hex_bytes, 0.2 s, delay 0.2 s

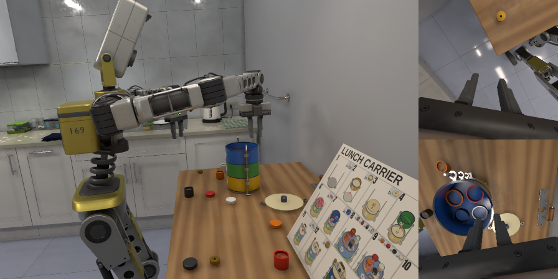R 163 261 1112, 1 100 -1, 99 -1 13, 22. L -171 312 1400, 0 100 0, -62 0 -78, 37. Base. Camera 481, -1 24 97, 100 6 0

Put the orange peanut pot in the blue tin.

62F5E774E8067FE679CD7AD08158CD80F80A8438A1800800800
